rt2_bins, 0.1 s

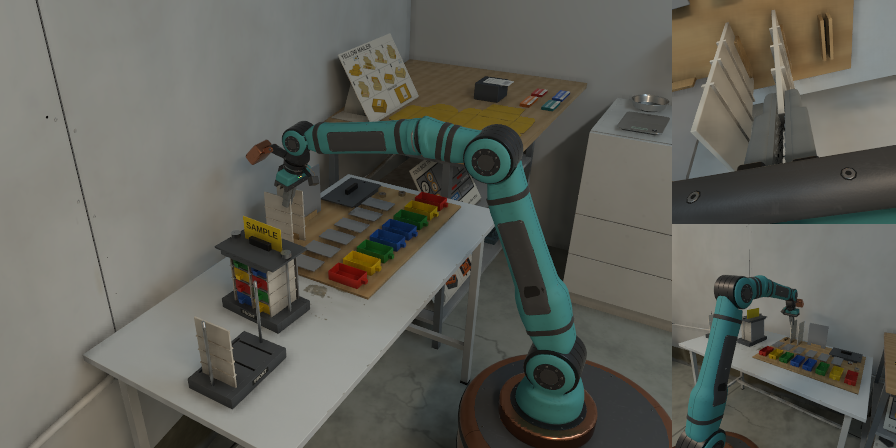R 851 -259 172, 26 -10 -96, 37 93 0, 4. Base. Camera 350 1400 1045, 18 -86 -48, -98 -20 -2

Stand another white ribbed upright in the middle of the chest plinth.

0 127 129 135 128 128 128 254 128 128 128
